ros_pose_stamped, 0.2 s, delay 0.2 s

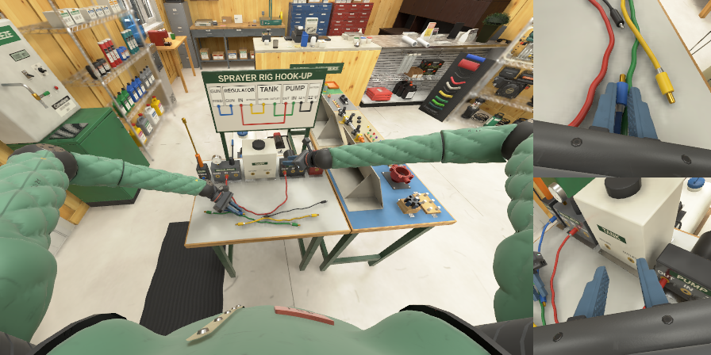R 789 -121 230, 54 64 -54, 77 -64 0, 34. L 630 134 21, -30 -75 -59, -93 36 2, 15. Base. Head -1 48. Camera 142 -2 834, 66 -2 -75, -2 -100 0
right_pose: {position: {x: 0.7886, y: -0.1213, z: 0.2297}, orientation: {x: -0.796, y: -0.370, z: -0.435, w: 0.203}}
right_gripper: {position: 0.0343}
left_pose: {position: {x: 0.6300, y: 0.1338, z: 0.0213}, orientation: {x: 0.509, y: -0.733, z: 0.249, w: 0.376}}
left_gripper: {position: 0.0146}
base: {forward: 0.0000, left: 0.0000, turn_left: 0.000}
head: {pan: -0.023, tilt: 0.837}

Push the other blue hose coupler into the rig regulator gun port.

right_pose: {position: {x: 0.7898, y: -0.1215, z: 0.2290}, orientation: {x: -0.796, y: -0.370, z: -0.435, w: 0.203}}
left_pose: {position: {x: 0.6333, y: 0.1337, z: 0.0598}, orientation: {x: 0.519, y: -0.727, z: 0.260, w: 0.366}}
left_gripper: {position: 0.0000}
base: {forward: 0.0001, left: -0.0001, turn_left: 0.000}
